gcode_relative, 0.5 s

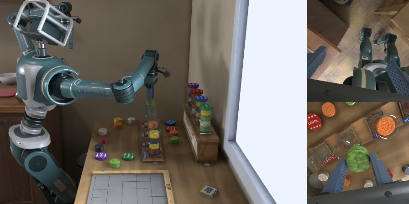R 454 -320 222, 1 0 -100, -69 -72 -1, 42. L 241 258 414, 0 0 -100, 0 -100 0, 110. Base. Camera -446 -1796 761, 50 81 -31, 85 -52 2

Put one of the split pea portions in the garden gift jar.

T1 G91 G1 X24.2 Y23.2 Z-35.7 A0.0 B0.0 C0.0 S39.5
